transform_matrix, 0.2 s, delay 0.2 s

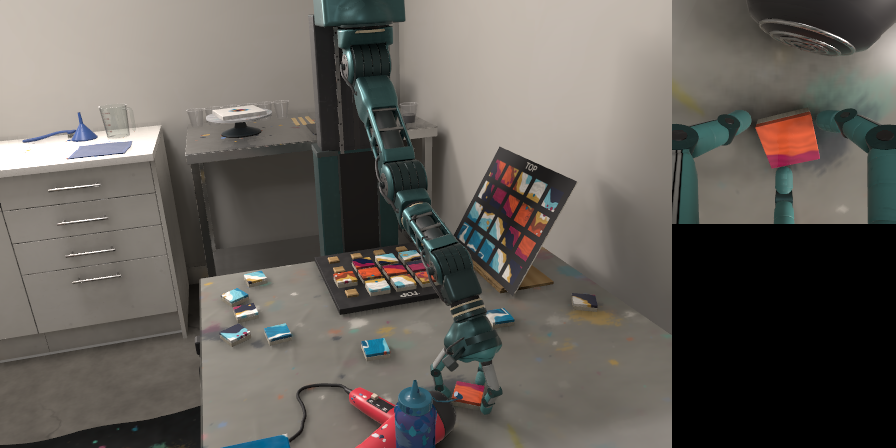R 660 38 21, -1 0 -100, -97 -23 1, 70, tips 0 -44 152, 37 22 152, -38 22 152. Base. Camera 1451 -321 705, -92 15 -37, 18 98 -6
matrix: 0.226 -0.974 -0.006 0.660 -0.974 -0.226 0.000 0.038 -0.002 0.006 -1.000 0.021; gripper: 0.070; thumb: 0.000 -0.044 0.152; index: 0.037 0.022 0.152; middle: -0.038 0.022 0.152
base: 0.000 0.000 0.000

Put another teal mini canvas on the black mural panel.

matrix: 0.226 -0.974 -0.004 0.660 -0.974 -0.226 0.000 0.039 -0.001 0.004 -1.000 0.017; gripper: 0.068; thumb: 0.000 -0.041 0.152; index: 0.036 0.021 0.152; middle: -0.036 0.021 0.152
